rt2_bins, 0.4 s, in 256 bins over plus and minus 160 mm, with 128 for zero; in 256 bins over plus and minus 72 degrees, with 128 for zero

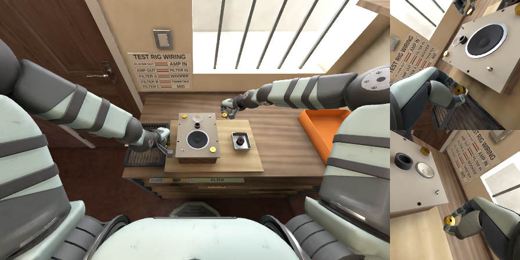R 581 -154 125, 1 0 -100, 86 51 1, 10, tips 13 23 104, 13 55 105, 6 37 54, -8 34 48. L 413 127 122, 0 1 -100, -97 24 0, 10, tips 13 -23 104, 13 -55 105, 5 -37 53, -8 -35 48. Base. Head 0 55. Camera 127 0 636, 57 0 -82, 0 -100 0

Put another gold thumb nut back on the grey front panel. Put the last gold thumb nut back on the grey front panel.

0 128 143 151 128 128 172 255 128 128 128 128 128 128 128 128 128 127 129 127 118 101 153 128 128 169 255 128 128 128 128 128 128 128 128 128 128 127 127 128 128 128 128 128
